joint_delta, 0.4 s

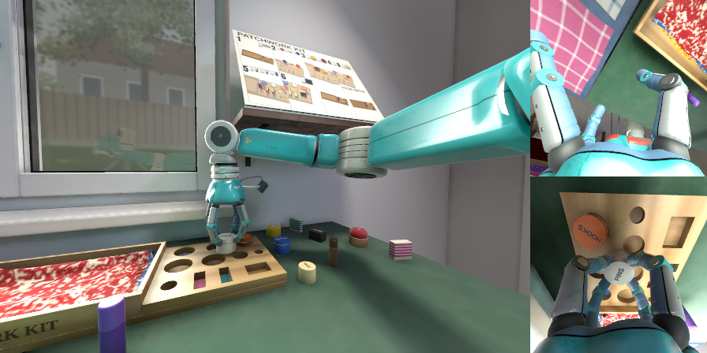R joints 75 48 -57 90 -98 98 115, 517 -212 841, -1 -1 -100, -51 86 -1, 35, tips 0 -22 123, 24 0 122, 0 26 123, -25 0 123. L joints 88 67 -58 108 -77 102 35, 441 251 968, 0 1 -100, 88 -47 0, 67, tips 0 40 124, 96 0 109, 0 -40 123, -96 0 109. Torso joints 328. Base. Head -36 2. Camera 152 -53 987, 81 -59 -4, -59 -81 0

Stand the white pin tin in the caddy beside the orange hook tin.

R521464490415488492455485t500521490i475501487m499471485r527501486 L500500500500500500500499t500500500i500500500m500500500r500500500 B500500500
